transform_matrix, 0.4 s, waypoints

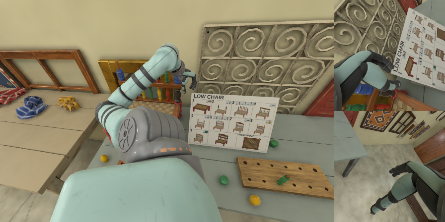R 534 -212 399, -1 0 -100, 100 0 -1, 81, tips 13 -10 103, 18 89 104, 3 90 105. L 193 585 347, 1 1 -100, -87 -49 -2, 31, tips 13 -18 105, 20 -61 106, 5 -61 105. Base. Head 81 43. Camera 41 84 712, 6 72 -69, 99 -15 -7
right matrix: 0.003 1.000 -0.009 0.534 1.000 -0.003 -0.001 -0.212 -0.001 -0.009 -1.000 0.399; gripper: 0.081; thumb: 0.013 -0.010 0.103; index: 0.018 0.089 0.104; middle: 0.003 0.090 0.105
left matrix: 0.488 -0.873 0.012 0.193 -0.873 -0.488 0.012 0.585 -0.005 -0.016 -1.000 0.347; gripper: 0.031; thumb: 0.013 -0.018 0.105; index: 0.020 -0.061 0.106; middle: 0.005 -0.061 0.105
base: 0.000 0.000 0.000
head: 1.417 0.751

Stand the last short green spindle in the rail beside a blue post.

right matrix: 0.003 1.000 -0.009 0.535 1.000 -0.003 -0.001 -0.212 -0.001 -0.009 -1.000 0.399
left matrix: 0.172 -0.985 0.013 0.286 -0.985 -0.172 0.000 0.485 0.002 -0.013 -1.000 0.300; thumb: 0.013 -0.017 0.105; index: 0.020 -0.061 0.105
